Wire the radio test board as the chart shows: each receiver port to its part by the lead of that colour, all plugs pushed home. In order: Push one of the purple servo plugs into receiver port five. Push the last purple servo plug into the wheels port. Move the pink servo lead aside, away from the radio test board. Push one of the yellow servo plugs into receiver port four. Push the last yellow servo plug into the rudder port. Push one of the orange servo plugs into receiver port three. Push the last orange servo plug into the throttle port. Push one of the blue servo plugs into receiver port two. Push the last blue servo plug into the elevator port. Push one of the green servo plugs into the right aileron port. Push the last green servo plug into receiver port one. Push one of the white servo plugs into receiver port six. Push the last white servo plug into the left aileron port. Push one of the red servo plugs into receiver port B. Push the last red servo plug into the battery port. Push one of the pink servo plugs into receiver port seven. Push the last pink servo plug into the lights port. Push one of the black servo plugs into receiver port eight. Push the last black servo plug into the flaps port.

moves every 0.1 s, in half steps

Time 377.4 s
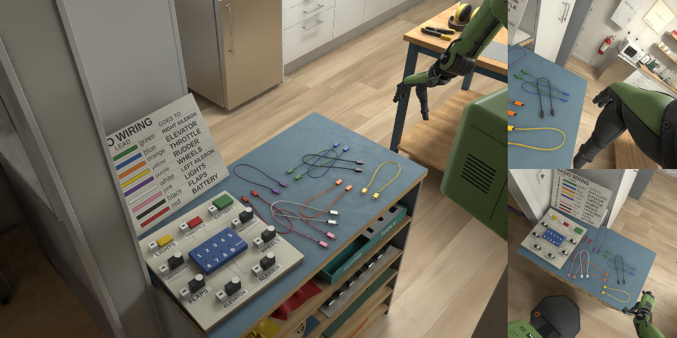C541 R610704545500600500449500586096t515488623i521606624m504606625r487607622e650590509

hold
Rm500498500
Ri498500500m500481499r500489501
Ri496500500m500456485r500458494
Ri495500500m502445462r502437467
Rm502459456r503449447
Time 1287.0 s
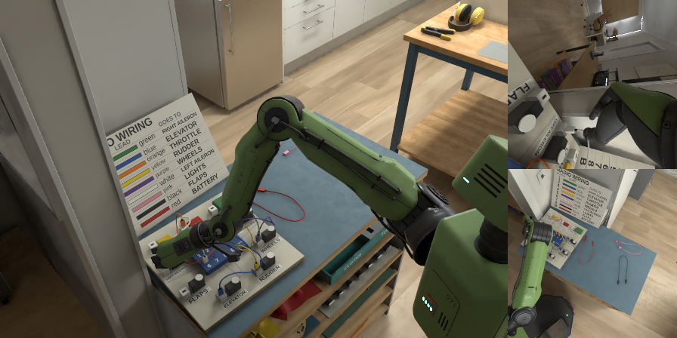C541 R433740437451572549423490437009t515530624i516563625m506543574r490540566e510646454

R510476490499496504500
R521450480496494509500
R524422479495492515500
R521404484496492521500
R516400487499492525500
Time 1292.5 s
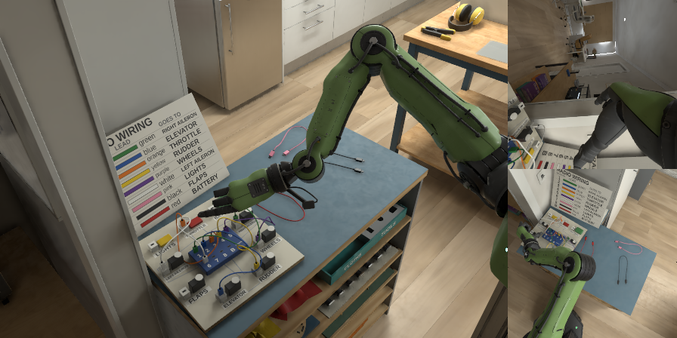C541 R474693437431561539436472429071t515488623i515605624m506544574r490540566e559623481

R523504544496526513500t500511501i499484500
R532506559494534513500i500485499
R530504561494534513500t500511500i500489494
R532506561494536511500t500509495i501489483
R533506563496538511500t500511490i501489485
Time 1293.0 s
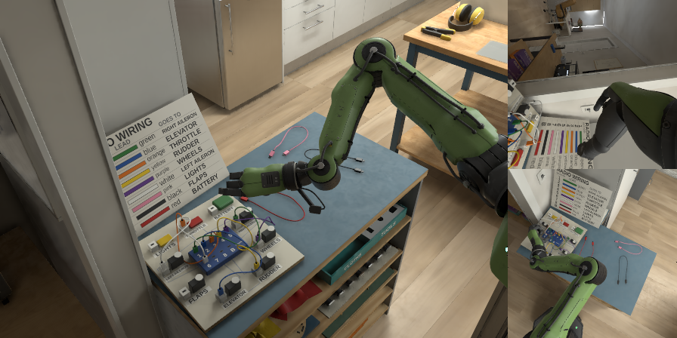C541 R482694453438556556422461452042t515505622i515580614m506544574r490540566e564636491

R533506563498538511500t501512483i501490489
R533506565500538508500t501510486i501490497
R533506567502538508500t501511492i501489500
R536506568503538506500t501510497i501490500
R536506568505538505500t501512499i500495500
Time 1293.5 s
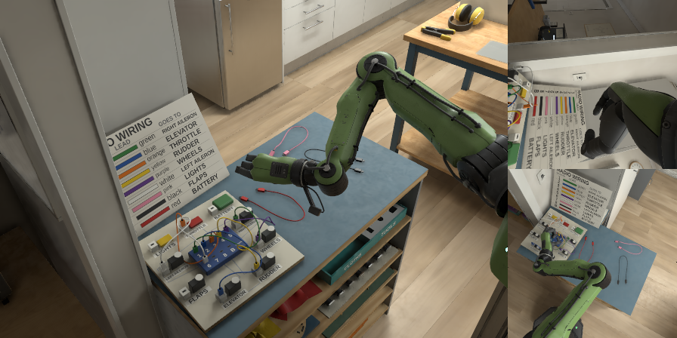C541 R491696470456552574413455480017t517523607i517565608m506543574r490540566e569648497

R538506568507540503500i501497500
R536504570511538502500t500506500
R536506568510538500500t500495500i501496499
R534506569510538500500t500500498i501492496m500500498r500500498
R534506569510538500500t500501500i499499500m501500500r500499500
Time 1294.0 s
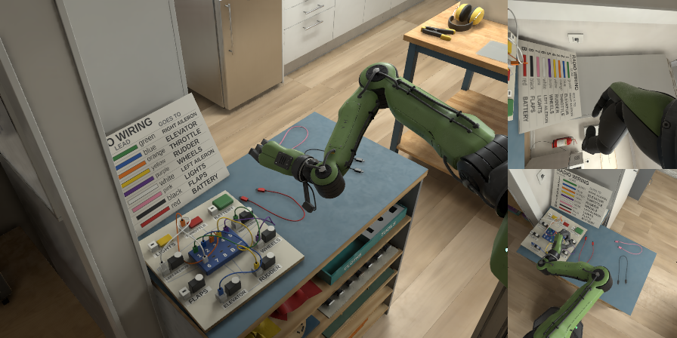C541 R501697488483545588411455506009t517527606i519559606m506543573r490540565e572656499

R532506571510538500500t500506498i500497498m500500499r500500499
R530510570506538499500t500501501i499504502m500500501r500500501
R524518571498538502500t500501501
R520528571493538505500
R514536562487534509500
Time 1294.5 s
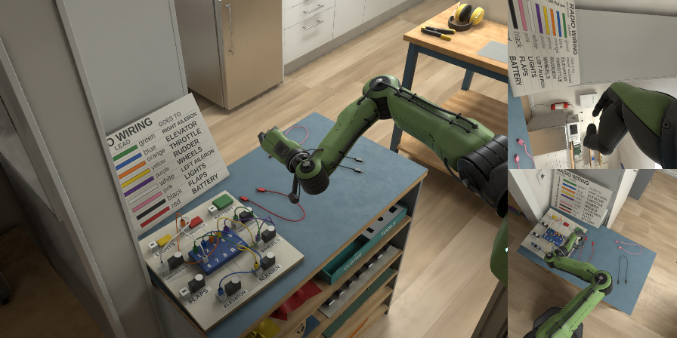C541 R509702506512545588419453535007t517531607i518563608m506543574r490540566e576666501

R512542551482530512500
R507542537479526516500
R506544529479524518500
R500542522478524521500
R497542517478522521500
